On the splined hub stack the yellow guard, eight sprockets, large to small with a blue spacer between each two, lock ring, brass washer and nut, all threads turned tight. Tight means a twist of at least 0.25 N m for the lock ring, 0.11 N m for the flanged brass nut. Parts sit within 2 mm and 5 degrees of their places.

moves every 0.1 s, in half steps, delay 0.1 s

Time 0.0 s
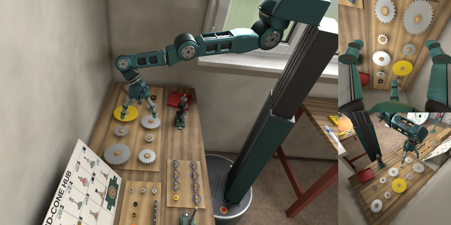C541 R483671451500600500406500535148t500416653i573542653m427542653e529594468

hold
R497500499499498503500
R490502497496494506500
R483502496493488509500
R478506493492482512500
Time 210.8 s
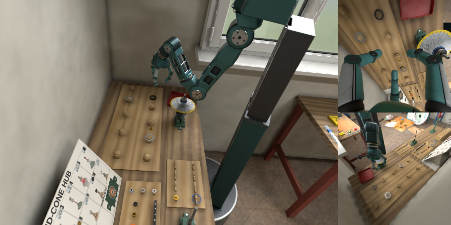C541 R506665513500600500561500421065t500459652i535520653m465520653e556658486

hold
hold
hold
hold
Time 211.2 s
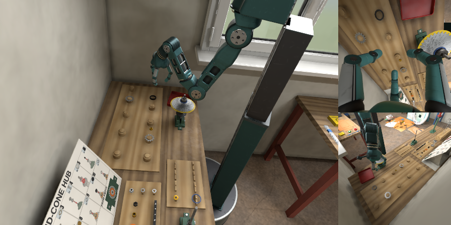C541 R505666513500600500561500421065t500459652i535520653m465520653e556658486

hold
R486504508
R473506513
R455510522500502500500
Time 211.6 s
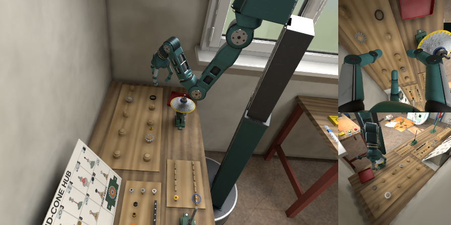C541 R503666514500600500561500421065t500459652i535520653m465520653e555658486

R440514527
R424522536500502500500
R413530540500504500500
R411538541
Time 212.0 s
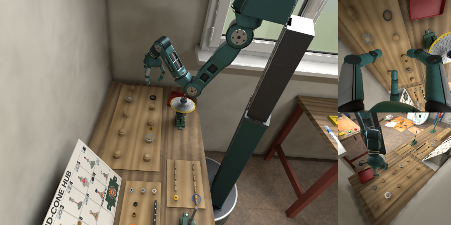C541 R490670520501600500560499420065t500459652i535520653m465520653e546654490

R414546539501504502500
R420556537
R428566534501504504500
R438578528501504504500
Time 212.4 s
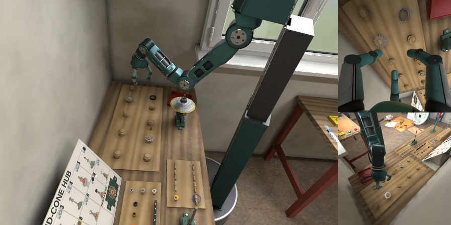C541 R473680528501600499558499419065t500459652i535520653m465520653e538648493

R448586522501504502500
R462586517501504502500
R473576513
R482560509503502503500
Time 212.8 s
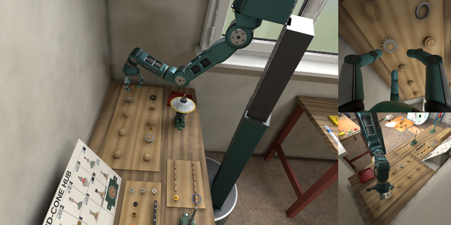C541 R463697533501600499555498417065t500459652i535520653m465520653e533645495

R487542505
R493528503501502502500
R496514501
hold
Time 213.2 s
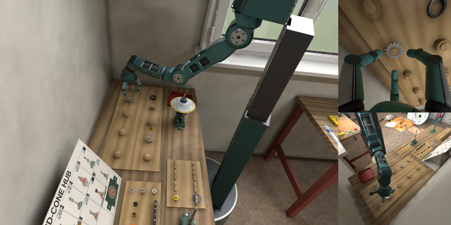C541 R461705534500600500555499416065t500459652i535520653m465520653e532643496

hold
R500500500
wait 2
R500510500
R502522499
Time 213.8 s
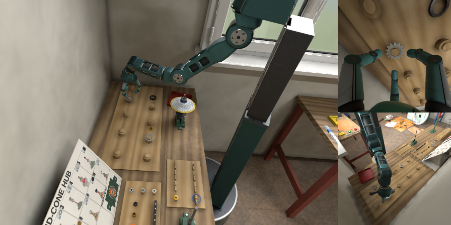C541 R461705534500600500554500416065t500459652i535520653m465520653e532643496

R504536499
R502544499
R500540500
R500530500
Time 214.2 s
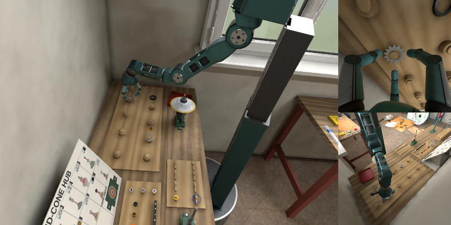C541 R461713534500600500554500416065t500459652i535520653m465520653e531642496

R500518500
R500508500
R500502500
hold
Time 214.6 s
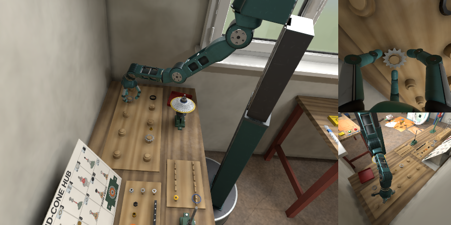C541 R461716534500600500554500416065t500459652i535520653m465520653e530642496

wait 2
Rt500505500i495497500m505497500
Rt500511500i490494500m510494500
Rt500512500i489494500m511494500
Rt500512500i489494500m511494500
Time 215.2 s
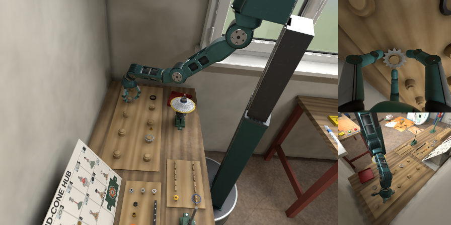C541 R461716534500600500554500416052t500466652i530517653m470517653e530642496

Rt500512500i501500499m499500499
R500504500t500501499i495497498m505497498
Rt500506497i488493495m512493495
Rt500509494i481489492m519489492
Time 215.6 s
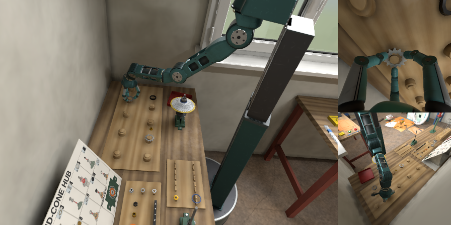C541 R461716534500600500554500416045t500473652i529517653m472516653e530642496

Rt500511495i479488491m521488491
R500502500
hold
hold
R500494500
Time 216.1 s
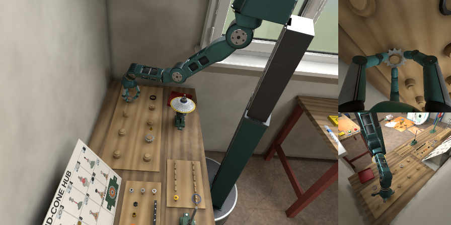C541 R461716534500600500554500416045t500473651i528516653m472516653e530642496

R502484499
R500466500
R500454500
R500454500
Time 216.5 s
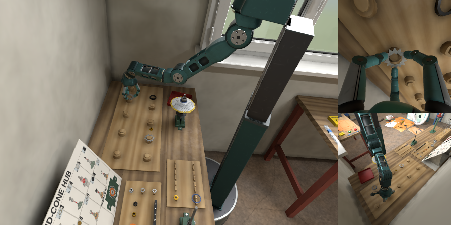C541 R461710534500600500554500416045t500473651i528516653m472516653e532643496

R500464500
R500478500
R500488500
hold
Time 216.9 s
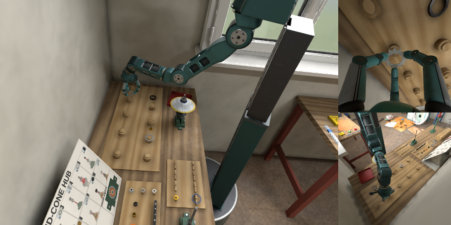C541 R461705534500600500554500416045t500473651i528516653m472516653e532644496

hold
hold
B497500498
B487500491
B473500481
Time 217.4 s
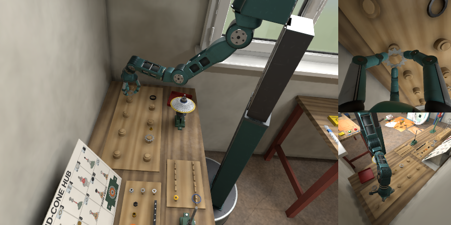C541 R462705534500600500554500416045t500473651i528516653m472516653e534644495

B460501472
R510492498 B449502464
B440502458
R504496500501500502500 B435503456
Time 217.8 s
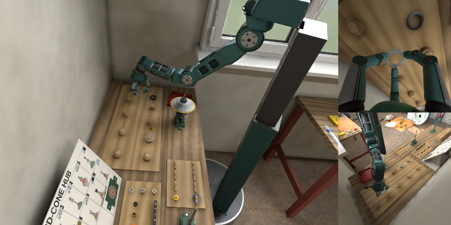C541 R483705537500600500547500412045t500473651i528516653m472516653e554644492

B435503456
B438502458
R497502499 B444502463
B453502467
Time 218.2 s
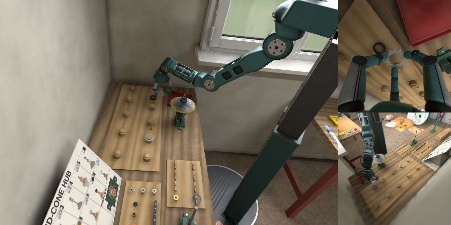C541 R516704538499600500536500407045t500473651i528516653m472516653e580644485

B465501475
R494504502 B480501488
R492504501
hold
